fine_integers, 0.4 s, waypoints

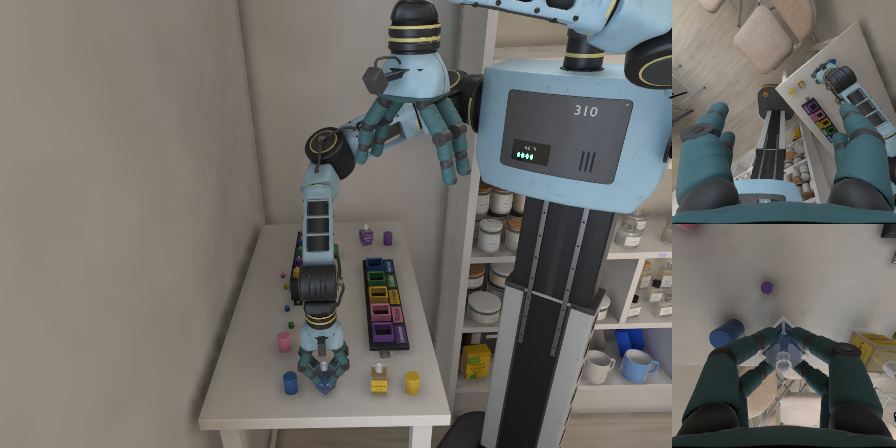R 468 -274 53, 0 0 -100, -66 75 0, 11, tips 19 -14 129, 19 14 130, -19 14 130, -19 -15 130. L 467 -91 542, 0 0 -100, 0 -100 0, 112, tips 19 66 131, 19 -66 131, -19 -66 131, -19 66 131. Base. Camera 953 201 741, -67 -59 -46, -64 77 -4
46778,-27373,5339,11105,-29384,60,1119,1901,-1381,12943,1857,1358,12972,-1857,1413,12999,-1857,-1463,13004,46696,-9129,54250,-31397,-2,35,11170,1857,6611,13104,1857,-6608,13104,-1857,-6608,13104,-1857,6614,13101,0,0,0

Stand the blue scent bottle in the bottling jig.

44096,-28442,9119,11818,-29097,36,0,1858,47,12312,1857,-937,11826,-1857,-943,11798,-1857,957,11794,46724,-9087,54248,-31411,-2,18,11170,1857,6611,13104,1857,-6608,13104,-1857,-6608,13104,-1857,6614,13101,0,2,0
